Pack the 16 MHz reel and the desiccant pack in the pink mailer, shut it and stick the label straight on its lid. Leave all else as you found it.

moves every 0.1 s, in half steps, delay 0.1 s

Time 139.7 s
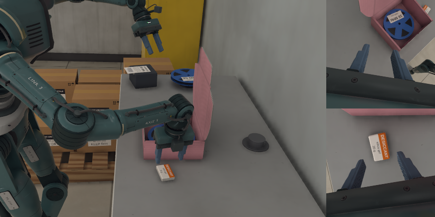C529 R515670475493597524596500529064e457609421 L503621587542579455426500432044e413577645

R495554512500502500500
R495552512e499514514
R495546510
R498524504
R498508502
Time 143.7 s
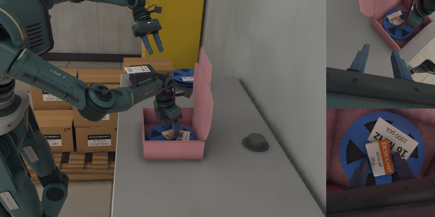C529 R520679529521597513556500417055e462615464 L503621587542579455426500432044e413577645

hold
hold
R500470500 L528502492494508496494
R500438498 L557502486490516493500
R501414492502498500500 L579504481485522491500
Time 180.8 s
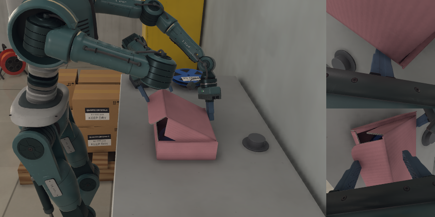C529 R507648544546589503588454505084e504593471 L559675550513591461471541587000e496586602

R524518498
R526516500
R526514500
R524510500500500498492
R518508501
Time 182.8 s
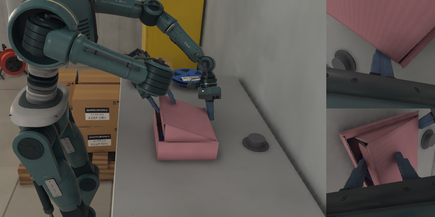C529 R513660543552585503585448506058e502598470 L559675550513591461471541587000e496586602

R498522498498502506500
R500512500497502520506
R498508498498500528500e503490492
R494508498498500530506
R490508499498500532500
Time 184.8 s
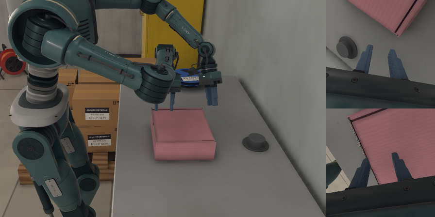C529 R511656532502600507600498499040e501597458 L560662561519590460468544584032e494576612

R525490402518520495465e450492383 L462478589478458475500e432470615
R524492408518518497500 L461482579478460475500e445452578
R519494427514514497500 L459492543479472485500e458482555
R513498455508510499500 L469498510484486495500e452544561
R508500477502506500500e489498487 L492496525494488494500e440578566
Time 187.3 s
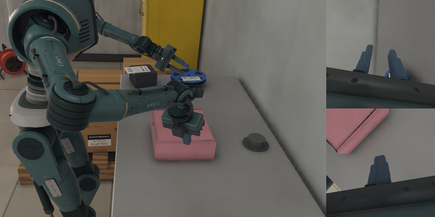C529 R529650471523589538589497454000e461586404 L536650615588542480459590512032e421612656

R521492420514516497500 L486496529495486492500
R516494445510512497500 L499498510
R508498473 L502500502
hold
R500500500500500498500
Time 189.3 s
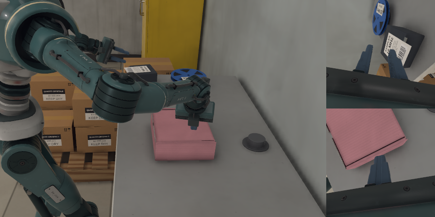C529 R534648494509585552599499485000e483582408 L465649643589537527464593490032e345620620

B494497516
hold
hold
hold
hold
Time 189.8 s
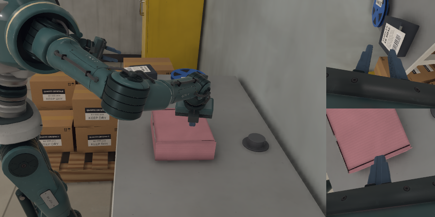C529 R534648498506585552599499489000e487582411 L459650644588537530464593488032e337620614

hold
L504528506497510497500
L507556514493518491500
L514566519499514482500
L523560517507506475500
L531550509508502477500e544548480
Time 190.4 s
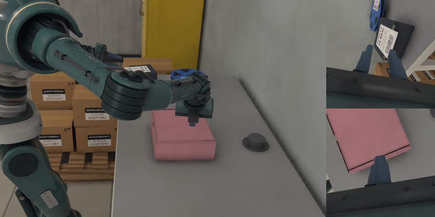C529 R534648498506585552599499489000e487582411 L460659647592531522470595489032e340620617

L534536508505500483500e547530497
L534520512504498491500e543514506
L532508512502500496500
L519500506
hold
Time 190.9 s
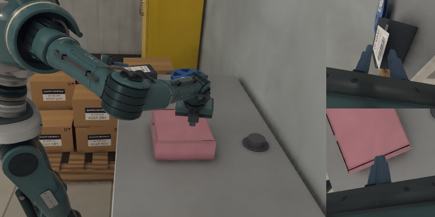C529 R534648498506585553599499489000e487582411 L469667650596517522484599494032e352627615

L500498500
hold
hold
L500500500500500500468
hold
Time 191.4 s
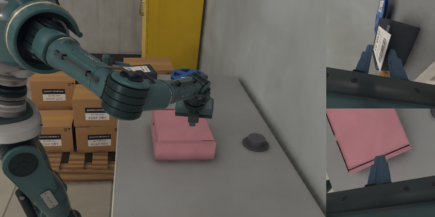C529 R534648498506585553599499489000e487582411 L470667650596517522484598494032e352627616

Le499494506
hold
L500498500
hold
hold
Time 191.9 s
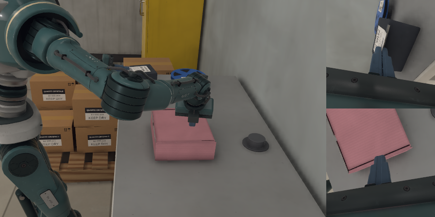C529 R534648498506585553599499489000e487582411 L470667650596517522484598494000e352626616

hold
hold
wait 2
Le502490512
Le503482519
Le505480519
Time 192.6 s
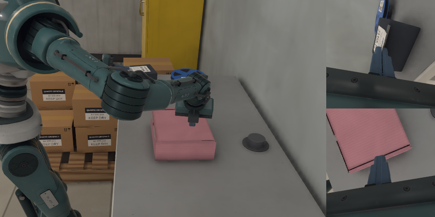C529 R534648498506585552599499489000e487582411 L470667650596517522484598494000e353625617

Le506478520
Le508476523
Le508474523
Le509474524
L501498498e510474522
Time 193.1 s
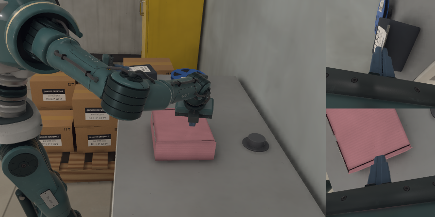C529 R534648498506585552599499489000e487582411 L470667650596517522484599494000e354620623

L499482497499500502500e499474517
L494460498
L493446495500500504500
L494440493500500504500
L504440476499502502500
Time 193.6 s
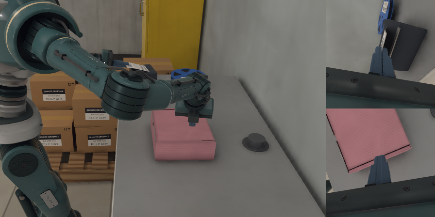C529 R534648498506585553599499489000e487582411 L469660649596519523482598494000e352613627

L515440456499504502500
L527442433499504502500
L538448412500506500500
L545454397500506500500
L548452390500506500500
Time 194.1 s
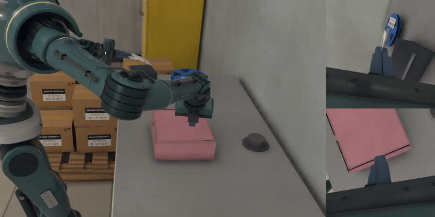C529 R534648498506585553599499489000e487582411 L474644635596520519481598494000e352606630

L547452392502506501500
L547452392500508500500
L548456390500508500500e577520498
L549462388500506500500e586526492
L549474386500506500500
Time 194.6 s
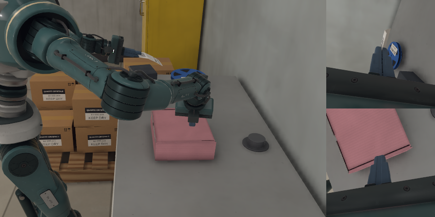C529 R534648498506585552599499489000e487582411 L487631605597520514480598495000e368610632

L550490384500508500500
L549508386500508500500
L549526388500506500500e583550440
L546538389501506498500e576548430
L546546389501506498500e568546425
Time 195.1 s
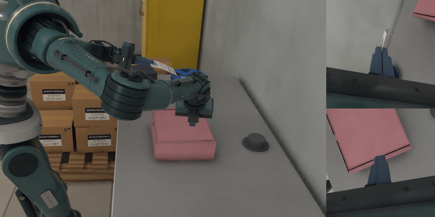C529 R534648498506585552599499489000e487582411 L501631574598520508480598496000e393622621

L547548392500506500500
L546550394500506500500
L544550393500506500500
L544550393498506499500e550520410
R502502512 L539554406498506504500
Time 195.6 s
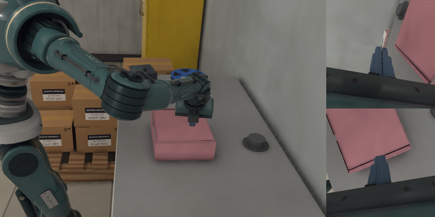C529 R534648498506585552599499489000e487582411 L514644544598519503481598498000e409633597

R509510534 L528566431499506513500
R515516557500498500500 L514572458498504519500
R518520575 L499566482498502521500
R521522583500498500500 L493548497497500518500
R522524586500496500500 L495524502
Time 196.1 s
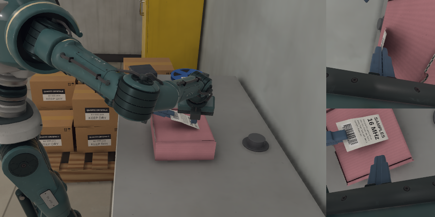C529 R536651509506585553599500490000e493587419 L520661527595530499470595498000e416635582

R518526580
R510532568
R502536551
R495540537
R494532524
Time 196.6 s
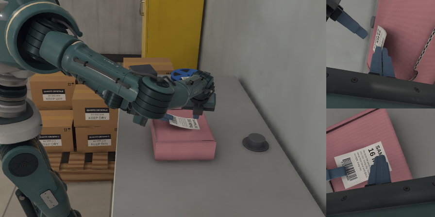C529 R540659528504585553600500492000e501596436 L519664527594534499466594496000e416635582

R497516512
hold
hold
R498500499
R498504495
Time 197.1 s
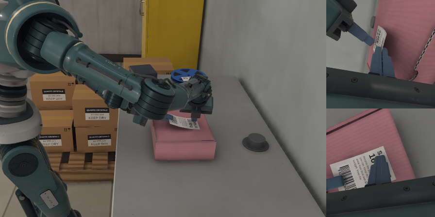C529 R539664532504585553600500492000e502598440 L519664527594534498466594496000e416635582

R495508491
R495508491
R497506497
R500504500
R500504500500498500500
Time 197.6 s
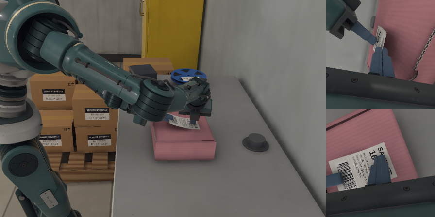C529 R538665530505585553600500492000e501598438 L519664528594534499466594496000e416635582

R500504500
R500504500
hold
hold
L500500500500500500514
hold
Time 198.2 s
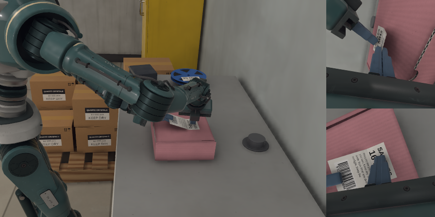C529 R538666530504585553600500492000e501599438 L519664528594534499466594497000e416635582

hold
hold
L487496499
L462488501
R500498500 L444478513502500501540
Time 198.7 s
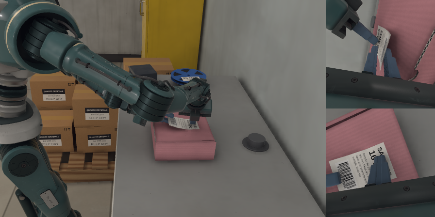C529 R538666530504585553600500492000e501599438 L518663527594534499466594497014e416635582

R498490499499500497500 L439464530502500501540
R483482499500500496528 L443456547500500500540e465492566
R458482497 L451452562500500500533e466484573
R443492497 L459450569e466478573
R443504495 L463452571e465474572
